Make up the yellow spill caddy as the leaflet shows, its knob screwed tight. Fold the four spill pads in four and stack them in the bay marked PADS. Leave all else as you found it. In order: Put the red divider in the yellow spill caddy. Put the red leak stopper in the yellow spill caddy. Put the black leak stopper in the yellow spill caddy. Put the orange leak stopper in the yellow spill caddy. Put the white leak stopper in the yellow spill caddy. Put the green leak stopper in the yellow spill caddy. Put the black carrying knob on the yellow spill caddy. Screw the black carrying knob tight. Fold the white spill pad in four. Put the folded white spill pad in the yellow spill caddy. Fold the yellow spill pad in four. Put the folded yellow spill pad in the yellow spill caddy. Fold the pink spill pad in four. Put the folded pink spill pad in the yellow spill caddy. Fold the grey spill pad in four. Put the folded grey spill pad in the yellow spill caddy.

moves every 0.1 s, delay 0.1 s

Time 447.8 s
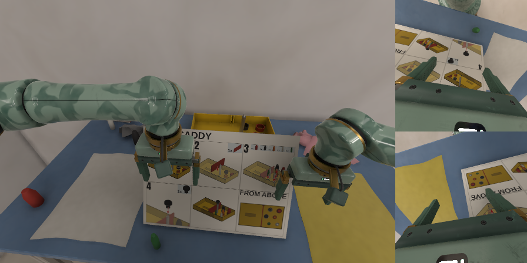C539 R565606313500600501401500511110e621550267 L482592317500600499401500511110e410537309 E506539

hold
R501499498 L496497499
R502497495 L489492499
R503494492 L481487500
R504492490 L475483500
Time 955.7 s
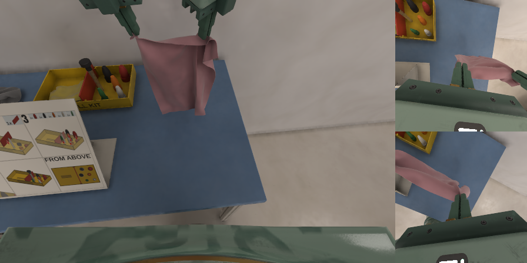C558 R502558357487595528572489569002e572507305 L462556357511594531599490495002e400500294 E500557

hold
hold
hold
R502506500 L502506499
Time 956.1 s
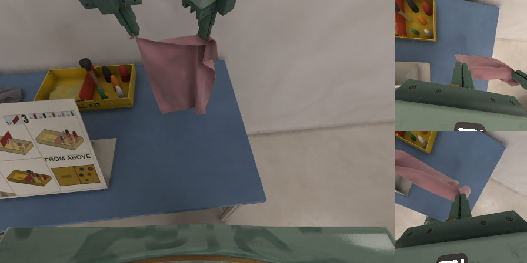C558 R502558357487595528572489569002e572507305 L462556357511594531599490495002e400500294 E500557

R504513500500499500500 L504514499499499500500
R505518501499499500500 L505518499
R505518501499499500500 L505518499499499500500
R505519500499498500500 L505519499
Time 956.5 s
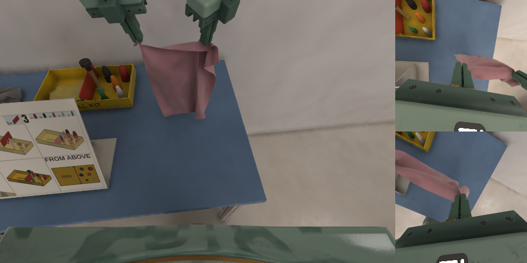C558 R503562358487595528571490569002e573510306 L463560357511595530599490496002e400502296 E500557

R506520500 L505519498499499500500
R507520500499499500500 L506520498499498500500
R507521500498499500500 L507522499
R507522500498499500500 L508523498499499500500e507507507
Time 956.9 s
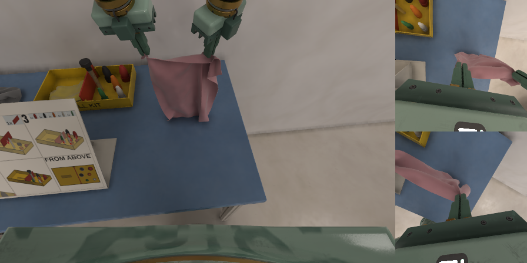C558 R506572358486596526570491571002e576515307 L466570356510595529599490498002e402506298 E500557

R508522499498499500500 L508523496498499500500e508507507
R510522496498498500500 L509522494498499499500e508507507
R511523493498498500500 L510523491498499499500
R511523490498499500500 L511523489498499500500
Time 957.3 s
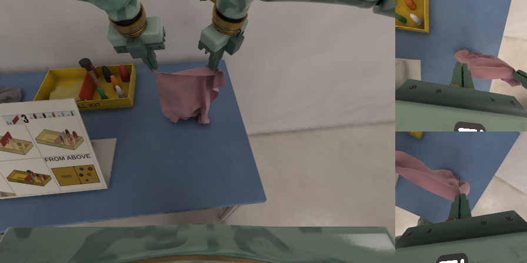C558 R509582358486596522568493573002e578521307 L469581355510596526599490500002e405509301 E500557

R511523488498499500500 L511524487497499500500
R510523487497499500500 L511523486497499500500
R510523487497499500500 L510523485497499500500
R510523486497499499500 L509523484498499499500
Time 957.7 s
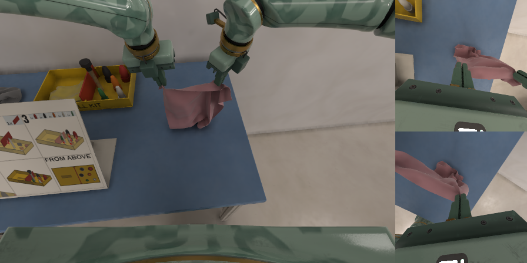C558 R514592353485597519567496574002e584526307 L474591350509597523599490502002e409513304 E500557

R509522484497499499500 L510523483498499499500
R509522482498499499500 L510522481498499500500
R509521481498499499500 L509521480498499501500
R509521479497500499500 L509521478497500501500e509504504
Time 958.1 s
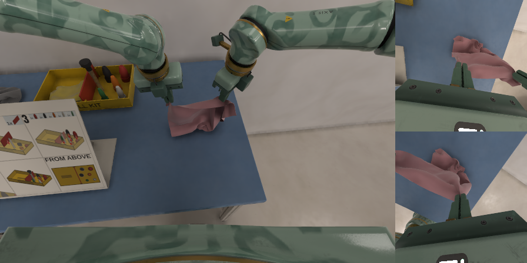C558 R518602347486598515566498575002e588531306 L478602343509598520599490504002e412518307 E500557

R508520479497500498500 L508521478497500500500
R507520478 L507520478498499500500
R506519478498500499500 L506519477498499500500
R506520477498500499500 L505520476497500501500
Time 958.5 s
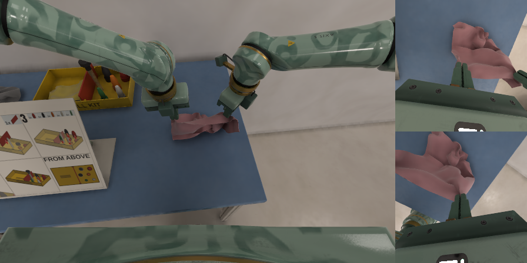C558 R521611337488599511566499575002e591534304 L481610333508598516599491505002e416520308 E500557

R506520476498500499500 L505520476497500501500
R505519476498500499500 L505519476497500500500
R504518476498500499500 L505518475497500500500
R504517476498500499500 L504518476497500500500
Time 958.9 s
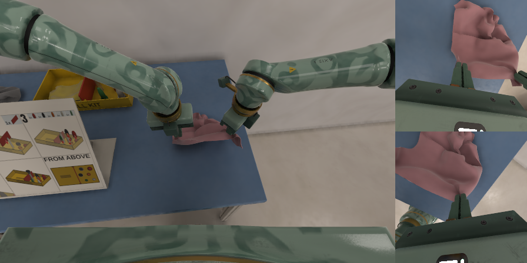C558 R524620327490599508566501575002e594539303 L483619323507599512600492506002e419524310 E500557

R503517477498500499500 L503518478497500500500
R502518481497500499500 L502518482498500500500
R499518485 L499518484498501500500
R492517487498500499500 L492518485497501500500
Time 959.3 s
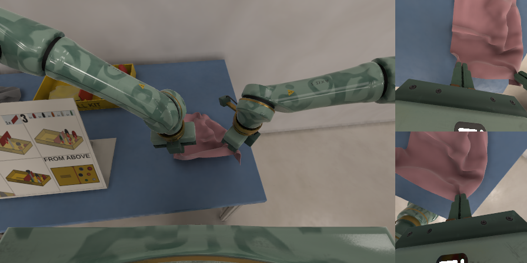C558 R525628318491599505566502575002e595544302 L484627314507599508600493506002e422530311 E500557

R486517487498499499500 L486517487498500500500e487516497
R483515490498500499500 L482516490498499500500e479521494
R482514492498500499500 L481514493498500500500e478519493
R482512494 L481513495498500500500e480515493
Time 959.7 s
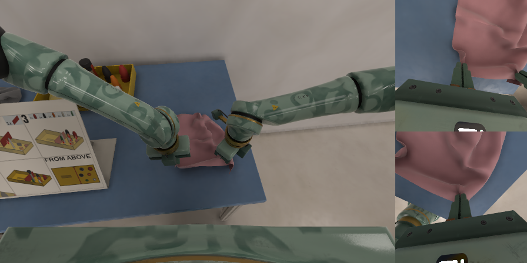C558 R520636313493600502566504575002e589550304 L479636308507600504600493506002e417538310 E500557

R482510496499500499500 L482511496e478516491
R482509496 L482509496499500500500e480513491
R482508497 L482508496499500500500e483508492
R483506497500500500500 L483507497499500500500e482508491
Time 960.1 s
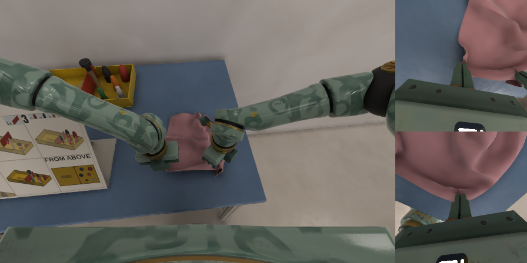C558 R512641311494600500566504575002e580555306 L471640307507600502600493506002e408545307 E500557

R485505498 L485506498499500501500e481512489
R491503499 L490503498
L496501499
L500500500500500500500
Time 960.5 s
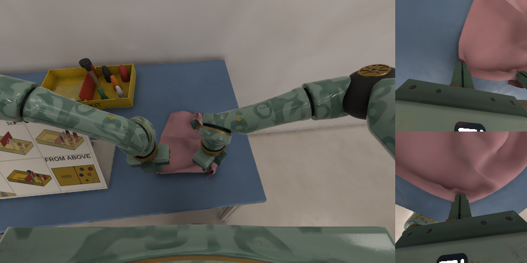C558 R506644310495600500566504575002e574557307 L465643306507600500600493506002e401549303 E500557

hold
hold
R500490500 L501490501
R501481501 L502481502
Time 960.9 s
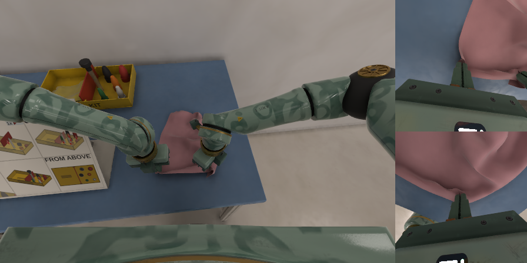C558 R506644310494600500566504575002e574557307 L465643306507600500600493506002e401549303 E500557

R502477502 L502477502
R502476501501500500500 L502475502501500500500
R501473502 L501473502
R502471502 L501472501
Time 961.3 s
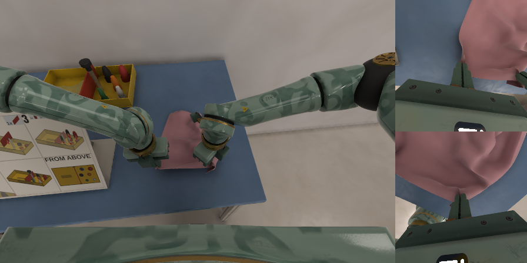C558 R506634311494600501566504575002e576551308 L466634307507600501600493506002e400542303 E500557

R502470501500500501500 L502470501501500500500
R502469500 L503468501
R502467500501500501500 L502466500
R502466500 L502466500501500500500
